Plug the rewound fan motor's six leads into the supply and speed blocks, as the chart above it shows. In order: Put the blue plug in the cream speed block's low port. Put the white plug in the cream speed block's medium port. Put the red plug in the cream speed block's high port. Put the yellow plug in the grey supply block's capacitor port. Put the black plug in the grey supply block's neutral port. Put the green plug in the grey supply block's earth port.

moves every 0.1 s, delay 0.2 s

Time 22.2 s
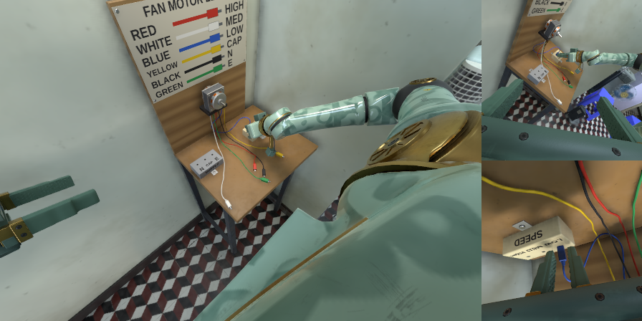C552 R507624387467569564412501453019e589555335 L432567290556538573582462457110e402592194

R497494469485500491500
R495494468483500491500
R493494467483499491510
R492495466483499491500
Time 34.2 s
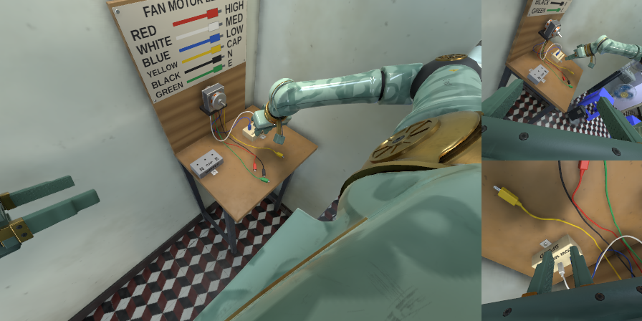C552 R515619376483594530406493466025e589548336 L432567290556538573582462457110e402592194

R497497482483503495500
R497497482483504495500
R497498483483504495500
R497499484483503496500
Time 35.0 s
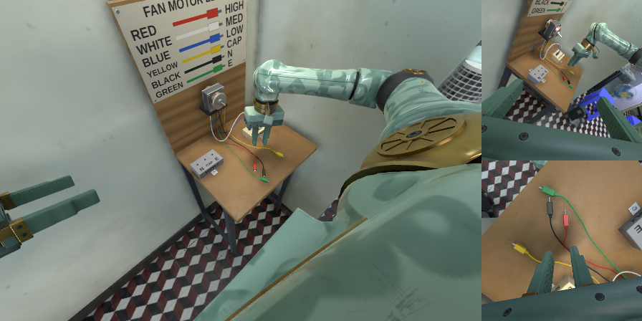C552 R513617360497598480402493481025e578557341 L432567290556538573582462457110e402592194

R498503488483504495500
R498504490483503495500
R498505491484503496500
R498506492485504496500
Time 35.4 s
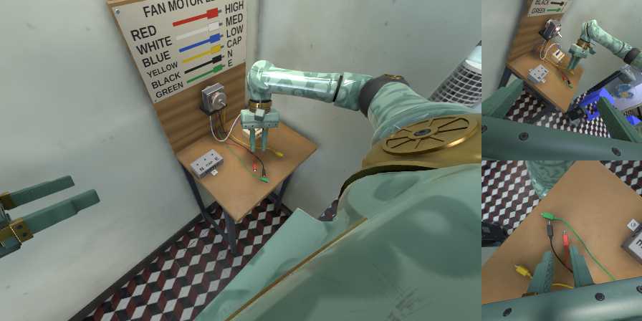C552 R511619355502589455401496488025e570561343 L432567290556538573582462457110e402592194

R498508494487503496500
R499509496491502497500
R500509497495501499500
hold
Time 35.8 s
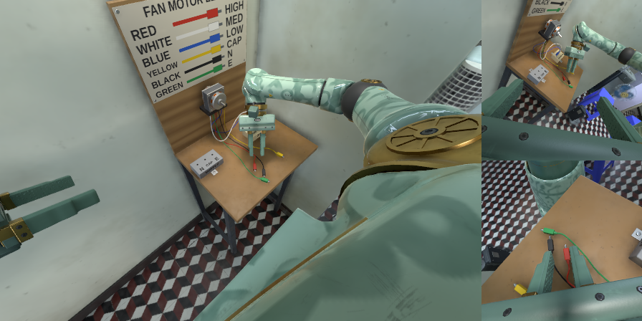C552 R510622352504577437400500494025e563564344 L432567290556538573582462457110e402592194

hold
R500500500
hold
R500500499500500499497
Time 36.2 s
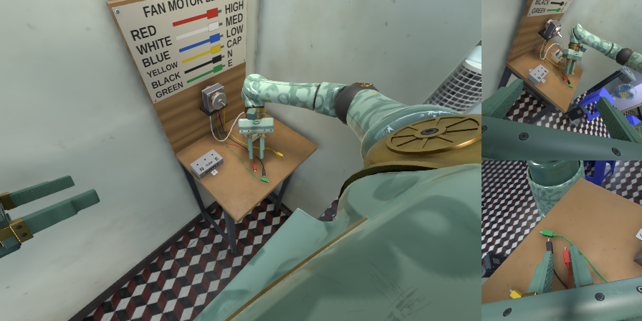C552 R510624352504576435400500494025e563565344 L432567290556538573582462457110e402592194

R500502499
R500505499499501500500
R499511498499502501500
R499515498
R499517498500501500500
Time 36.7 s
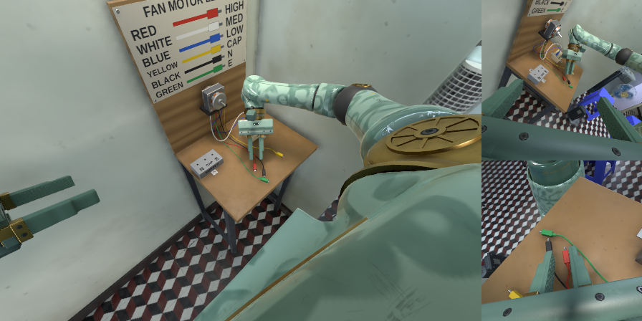C552 R510626351504575434400501495022e562567344 L432567290556538573582462457110e402592194

R499516498500501500500
R500512499
R500507500
R500503500
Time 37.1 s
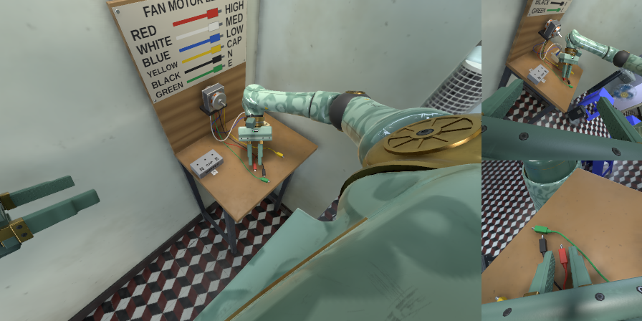C552 R510633350502574433400501497022e560570343 L432567290556538573582462457110e402592194

hold
hold
R500500499500500500478
hold
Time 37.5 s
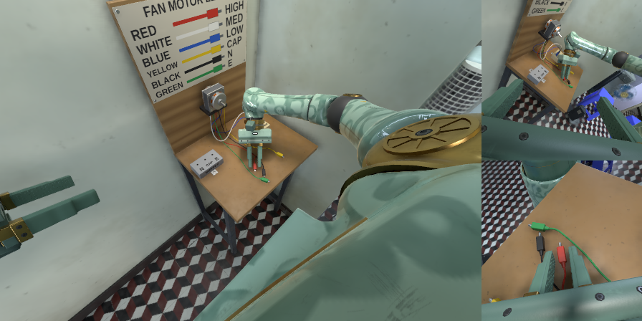C552 R510635351502575433400500497022e559571342 L432567290556538573582462457110e402592194

hold
hold
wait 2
R501493500
R501486501501500501500
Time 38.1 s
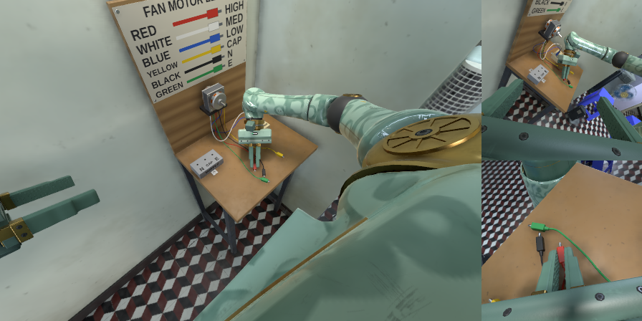C552 R510635351502574433400500497010e559571342 L432567290556538573582462457110e402592194

R503480505505499502500
R504477508510498503500
R505479509514497504500
R505484510516496504500e522489496
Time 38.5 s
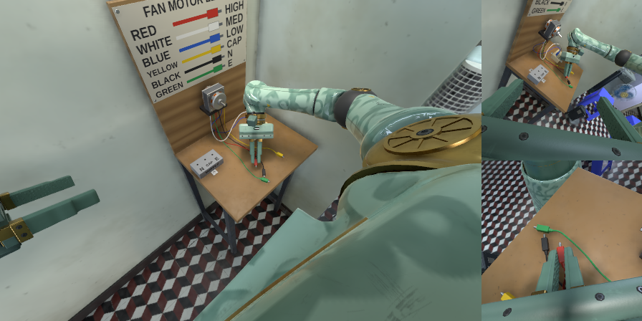C552 R511627353501580440400498495010e565565343 L432567290556538573582462457110e402592194

R505487512517496504500
R506489513516496504500
R507490514516497505500
R507491515517497505500
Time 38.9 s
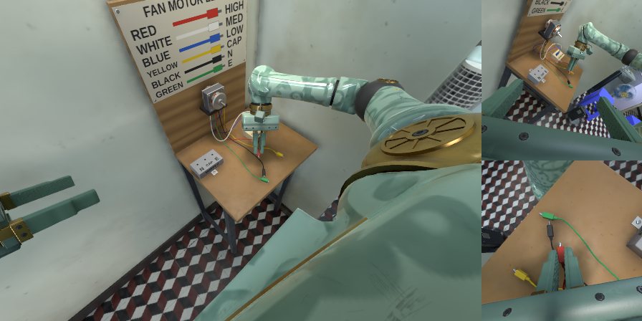C552 R513621358499592462401494488010e574560342 L432567290556538573582462457110e402592194

R507492517517496505500
R507493518517496504500
R507494518517496504500
R506494519517496505500
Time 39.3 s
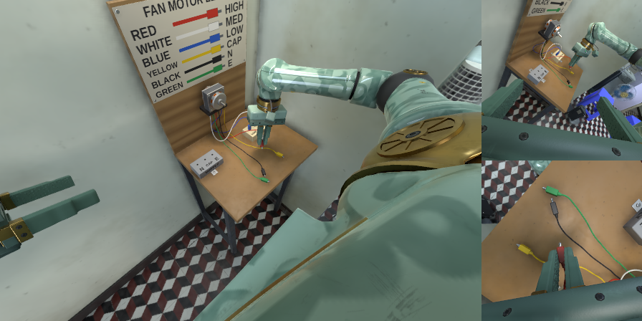C552 R516617365494599487402492480010e582554339 L432567290556538573582462457110e402592194

R506495520517497505500
R506497520517497505500
R506498521516496505500
R505498521517496504500
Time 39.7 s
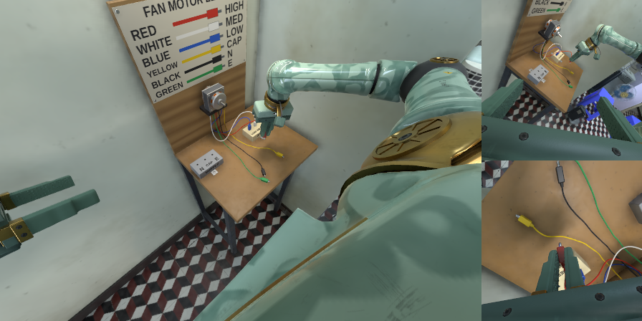C552 R518615374487598513404491472010e589547337 L432567290556538573582462457110e402592194

R504499521517497504500
R504499521517497505500
R503500521517496505500
R502501521517496504500
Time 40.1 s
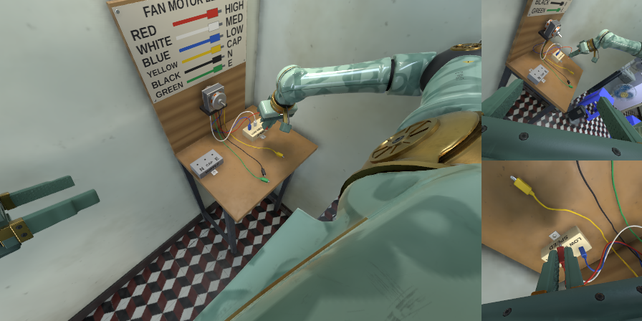C552 R520615384479591536407493465010e593541335 L432567290556538573582462457110e402592194

R501502520517497504500
R499502520517497505500
R497503522516496504500
R496503523514497504500
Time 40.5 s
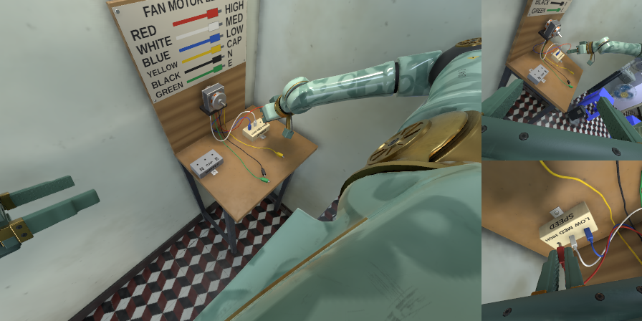C552 R520616393471577556410497458010e593540334 L432567290556538573582462457110e402592194

R495504519509498503500
R495503514505499501500
R497501507
hold
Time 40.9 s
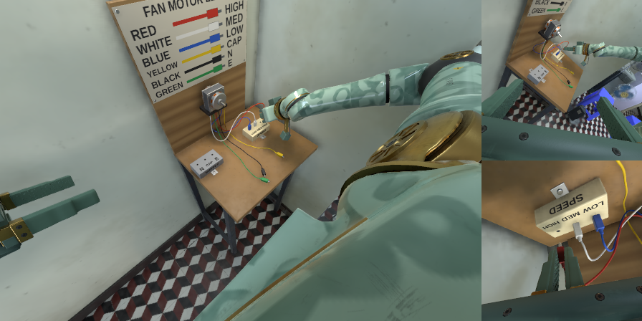C552 R518617402466567566411500454010e592546334 L432567290556538573582462457110e402592194

R500499500
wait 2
R500501500
R500503500
R499506501
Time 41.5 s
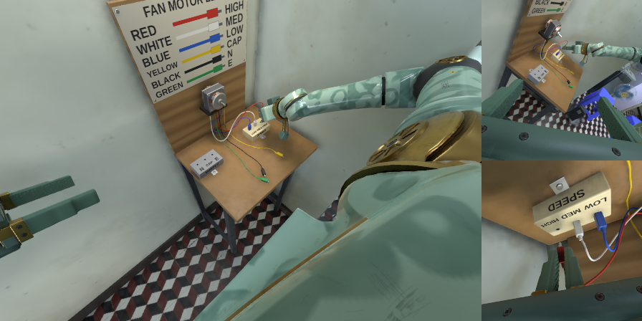C552 R518618402466567566411500454010e592547335 L432567290556538573582462457110e402592194

R499509501501500499500
R499509500
R500508500
R500506500
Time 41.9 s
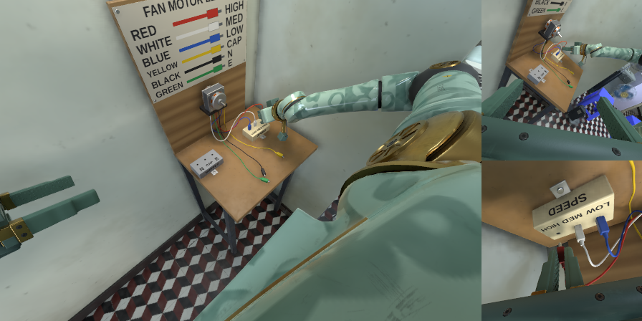C552 R517621403466567566411501454010e591551335 L432567290556538573582462457110e402592194

R500504499
R500503499
R500504499499500500500
R500506499
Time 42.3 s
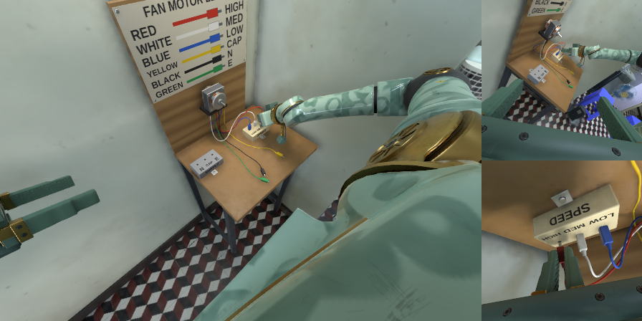C552 R517624403466567567411501454010e590552334 L432567290556538573582462457110e402592194

R500508499498500499500
R500511499
R500513498497500499500
R501514498
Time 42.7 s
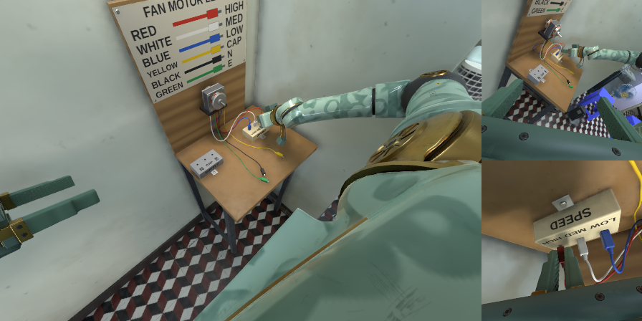C552 R517625403467567566411501454010e589554335 L432567291556538573582462457110e402592194

R501517497496500498500
R501519497
hold
R500516498497500499500
